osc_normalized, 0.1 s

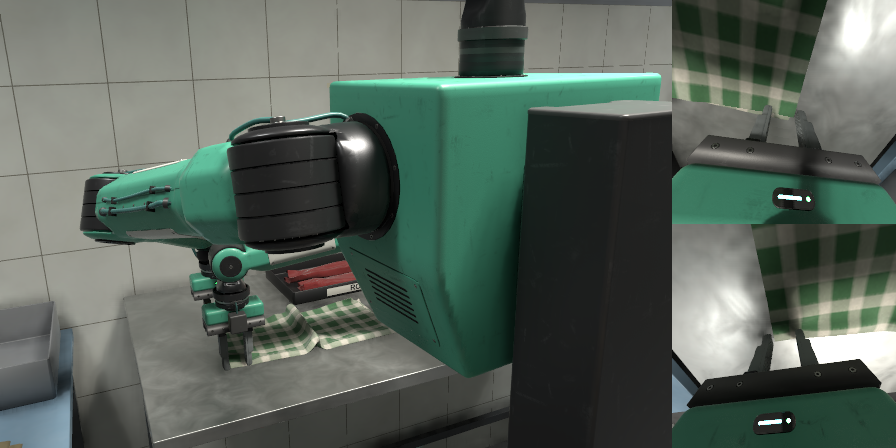R 533 169 14, -1 0 -100, -11 -99 0, 34. L 713 142 14, 0 -1 -100, 11 99 -1, 36. Base. Camera -440 480 567, 84 -47 -27, -49 -87 -3

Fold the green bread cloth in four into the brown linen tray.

[0.000, 0.000, 0.000, 0.000, 0.000, 0.000, 0.38, 0.007, 0.004, 0.024, -0.022, -0.004, -0.015, 0.35, 0.000, 0.000, 0.000]
